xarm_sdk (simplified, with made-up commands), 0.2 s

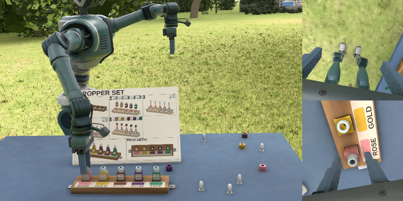R 178 -745 68, 1 0 -100, -1 -100 0, 44. L 461 62 351, 0 0 -100, 0 -100 0, 110. Base. Camera 520 -1946 612, -9 96 -25, 100 8 -4
right.set_servo_cartesian([178.1, -745.4, 68.4, 179.7, -0.4, -0.7])
right.set_gripper_position(340)
left.set_servo_cartesian([460.6, 61.9, 350.6, 180.0, 0.0, 0.1])
left.set_gripper_position(850)
base.move(0.0, 0.0, 0.0)

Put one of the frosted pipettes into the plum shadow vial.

right.set_servo_cartesian([188.5, -741.7, 90.7, 180.2, -0.6, -0.7])
right.set_gripper_position(201)
left.set_servo_cartesian([460.7, 61.7, 350.5, 180.0, 0.0, 0.0])
base.move(0.2, 0.0, 0.0)
